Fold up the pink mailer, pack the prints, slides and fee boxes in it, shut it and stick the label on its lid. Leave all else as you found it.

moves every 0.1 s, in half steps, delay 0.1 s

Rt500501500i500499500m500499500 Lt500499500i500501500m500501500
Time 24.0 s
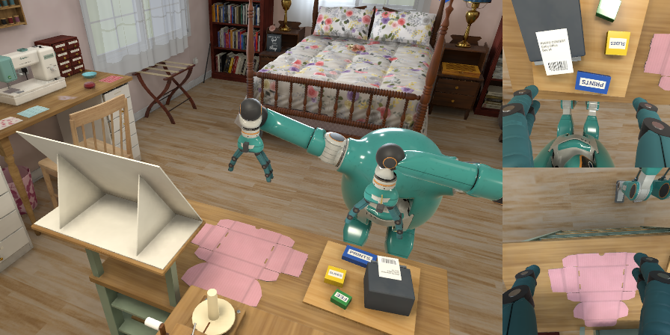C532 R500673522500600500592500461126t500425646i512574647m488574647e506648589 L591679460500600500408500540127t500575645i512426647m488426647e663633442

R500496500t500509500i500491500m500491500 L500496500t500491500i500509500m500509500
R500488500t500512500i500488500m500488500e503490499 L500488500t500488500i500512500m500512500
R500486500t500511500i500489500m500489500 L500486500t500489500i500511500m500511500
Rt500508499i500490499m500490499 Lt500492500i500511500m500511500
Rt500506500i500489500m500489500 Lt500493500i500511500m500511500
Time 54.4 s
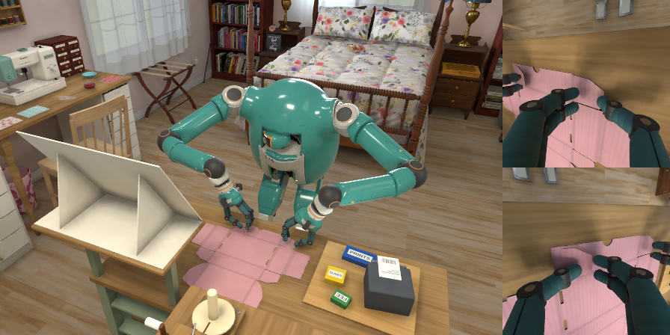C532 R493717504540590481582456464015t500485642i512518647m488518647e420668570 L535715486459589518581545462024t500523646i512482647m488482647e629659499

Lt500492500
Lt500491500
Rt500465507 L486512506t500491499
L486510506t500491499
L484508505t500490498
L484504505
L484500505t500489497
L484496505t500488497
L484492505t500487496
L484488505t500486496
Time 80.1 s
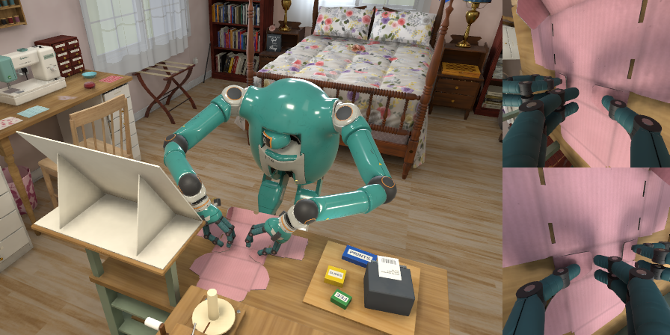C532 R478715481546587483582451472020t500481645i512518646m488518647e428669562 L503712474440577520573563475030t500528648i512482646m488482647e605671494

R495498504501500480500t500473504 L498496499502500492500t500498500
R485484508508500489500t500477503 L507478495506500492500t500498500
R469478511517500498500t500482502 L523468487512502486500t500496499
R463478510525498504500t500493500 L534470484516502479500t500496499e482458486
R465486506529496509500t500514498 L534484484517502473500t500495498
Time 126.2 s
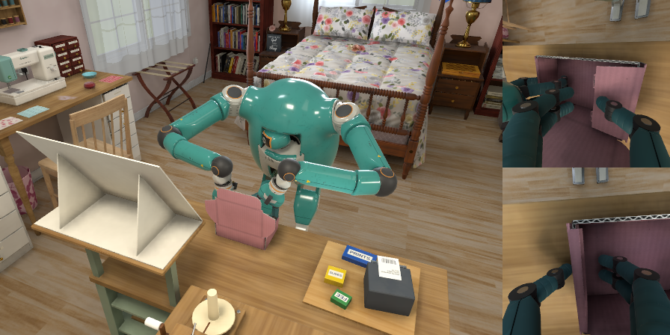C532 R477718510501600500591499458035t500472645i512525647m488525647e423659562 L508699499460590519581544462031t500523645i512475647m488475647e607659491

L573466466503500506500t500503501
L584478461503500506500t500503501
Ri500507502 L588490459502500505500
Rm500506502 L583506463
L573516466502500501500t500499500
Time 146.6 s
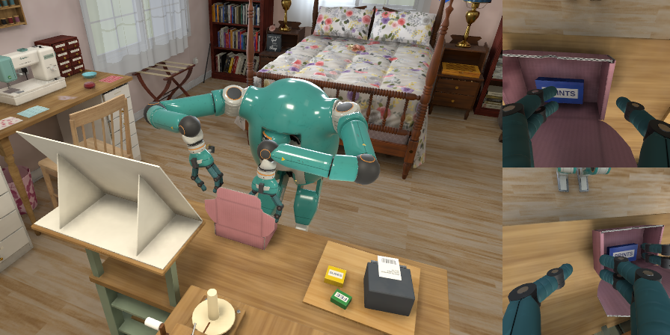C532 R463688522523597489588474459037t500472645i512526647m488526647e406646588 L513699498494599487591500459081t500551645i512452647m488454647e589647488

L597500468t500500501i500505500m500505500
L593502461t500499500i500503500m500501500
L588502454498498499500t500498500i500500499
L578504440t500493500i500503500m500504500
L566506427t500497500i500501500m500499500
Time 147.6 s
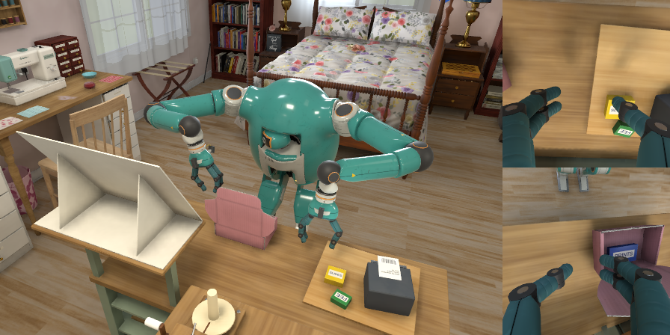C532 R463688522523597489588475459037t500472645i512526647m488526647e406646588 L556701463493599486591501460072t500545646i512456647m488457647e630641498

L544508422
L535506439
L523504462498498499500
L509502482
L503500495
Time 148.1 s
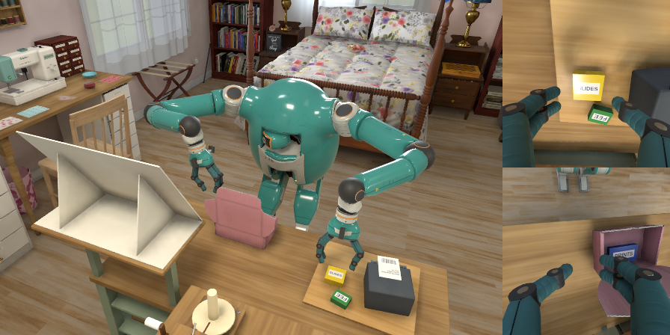C532 R463688522523597490588475459037t500472645i512526647m488526647e406646588 L564703447493599485592500460072t500545646i512456647m488456647e631642498

L500500500
hold
hold
L499508502
L499520502500502500500
L496532503
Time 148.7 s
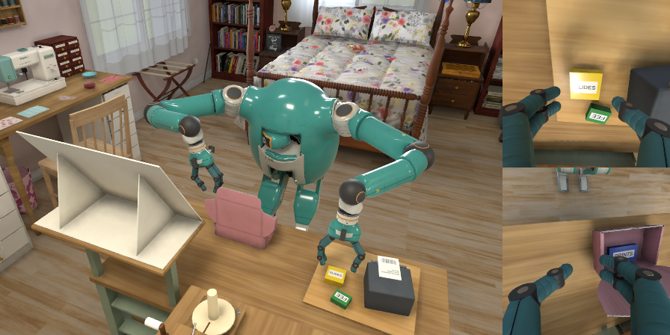C532 R463688522523597490588475459037t500472645i512526647m488526647e406646588 L564704447493599485592500460072t500545646i512456647m488456647e631642498

L496540503
L498542504500502500500
L499534502
L500524500
L500516500
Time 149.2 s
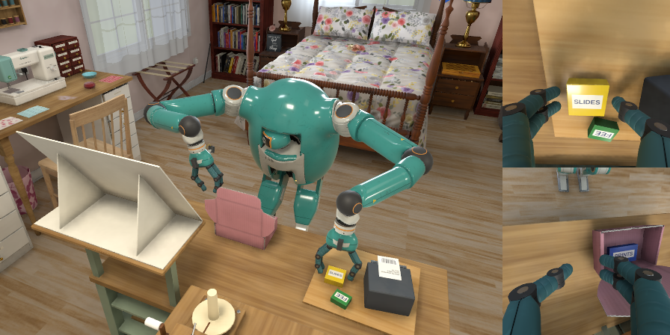C532 R463688522523597490588475459037t500472645i512526647m488526647e406646588 L564714447493599485591500459072t500545646i512456647m488456647e630646498

L500508500
hold
hold
Lt500492500i500508500m500508500
L500500500500498500500t500488500i500512500m500512500
Lt500488500i500512500m500512500
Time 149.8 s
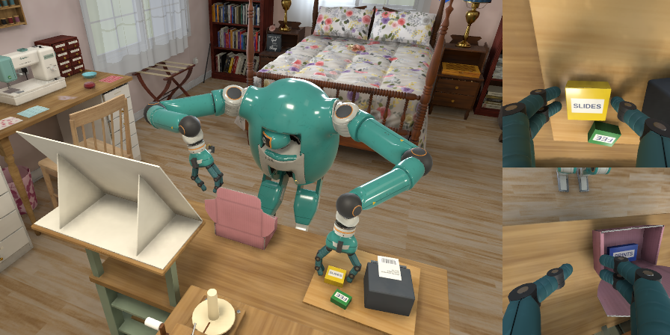C532 R463688522523597490588475459037t500472645i512526647m488526647e406646588 L564715447493599485591500459066t500541646i512458647m488460647e630647498

Lt500488500i500512500m500512500
Lt500499500i500504500m500501500
Lt500495498m500504499
L501496498t500489497i500507498m500508498
L500486500t500485496i500510498m500511498
L496468507
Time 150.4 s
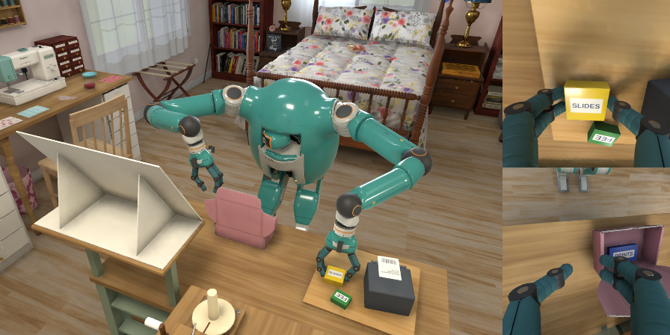C532 R463688522523597490588475459037t500472645i512526647m488526647e406646588 L564715447493599485591500459052t500534645i512466647m488466647e630647498

L491456518t500486497i500510498m500511498e503474499
L478454536
L467460557
L455470576
L450484589503500499500
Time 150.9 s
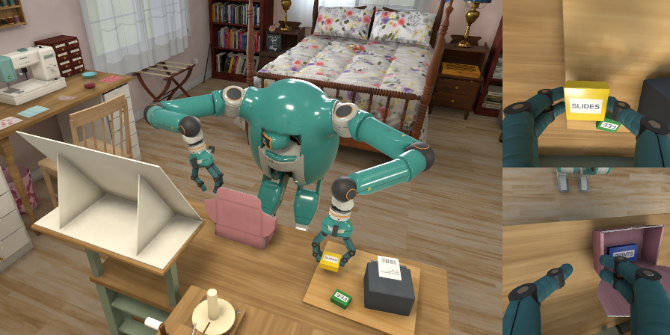C532 R463688522523597489588475459037t500472645i512526647m488526647e406646588 L560705455493599485591500459051t500534645i512466646m488466647e631642498

L447488594
L446488592
L444488588503500499500
L438490582e444504477
L426492570
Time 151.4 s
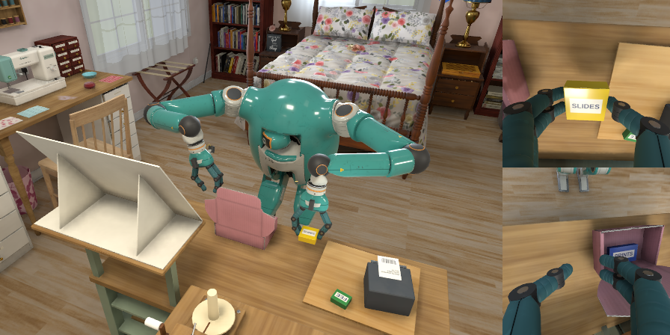C532 R463688522523597490588475459037t500472645i512526647m488526647e406646588 L544700482494599486591500459051t500534645i512466646m488466647e621643493

L415496557503500499500
L407500548504500500500
L401498538
L398500529
L397502522
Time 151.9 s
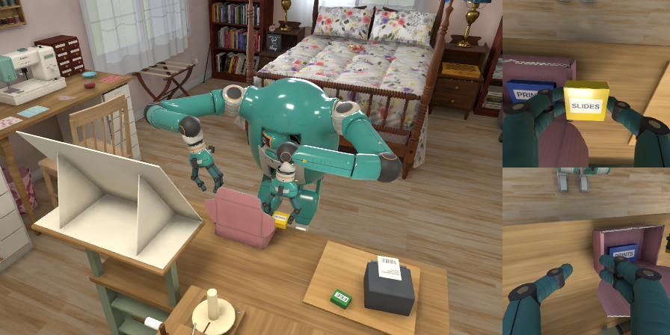C532 R463688522523597490588475459037t500472645i512526647m488526647e406646588 L522699496494599487591500459051t500534645i512466646m488466647e599646488

L399504514497502501500e401502504
L408506507496502503500e412498507
L429506505496500503500
L455504503496500503500
L478500499
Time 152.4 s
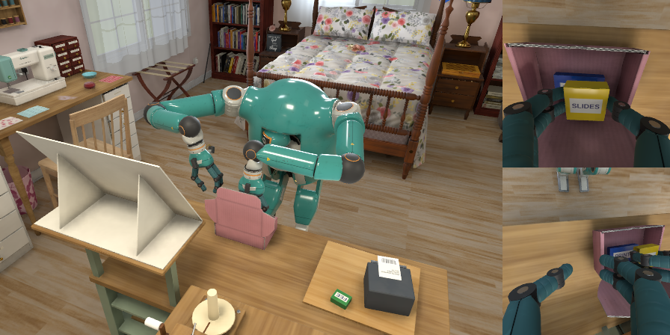C532 R463689522523597490588475459037t500472645i512526647m488526647e406646588 L497701500494599486591499459051t500534645i512466646m488466647e574648489

hold
hold
hold
L501508498
L499518497500502500500
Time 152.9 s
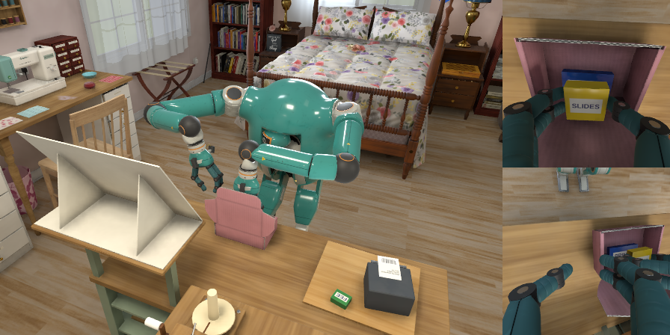C532 R463688522523597490588475459037t500472645i512526647m488526647e406646588 L495701500493599485591500459051t500534645i512466646m488466647e571648490

L500532496500504500500
L501540494500504500500
L500538496
L497528496
L498522499
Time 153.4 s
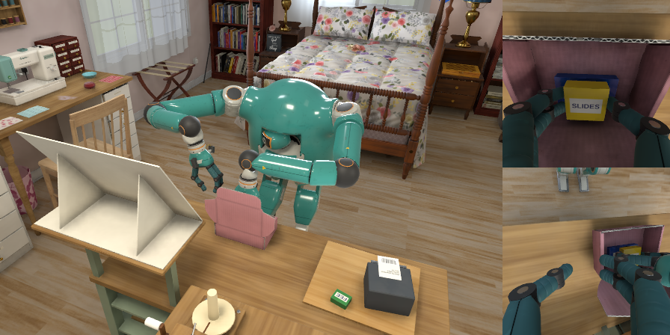C532 R463688522523597490588475459037t500472645i512526647m488526647e406646588 L494710498493599485590500457051t500534645i512466646m488466647e572652490

L500514500
L500508500
L500506500
hold
hold
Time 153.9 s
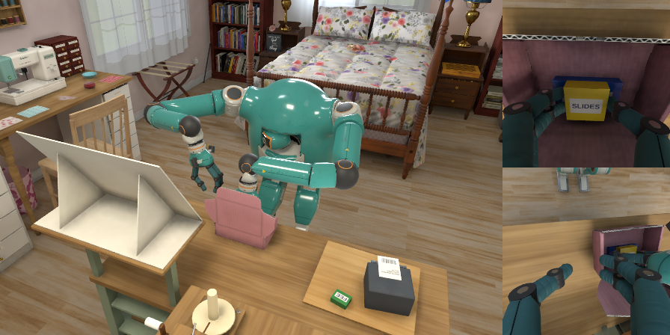C532 R463688522523597490588475459037t500472645i512526647m488526647e406646588 L494712498492599485590501457051t500534645i512466646m488467647e572654491

L500500500500500500500
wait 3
Lt500488498i500509499m500510498
L500502500t500495499i500504499m500504499
L502504501t500501500i500499500m500499500
Lt500502500i500498500m500498500
Lt500503500i500497500m500497500
Lt500503500i500496500m500496500
Lt500505500i500493501m500495500
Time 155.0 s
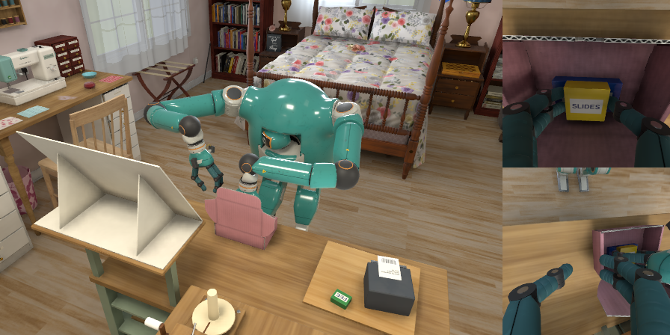C532 R463688522523597489588475459037t500472645i512526647m488526647e406646588 L494712499492599485590501457055t500537645i512465646m488464646e572654491

Li500492501
Li500492501
Li500492501
Li500493501
L499500502
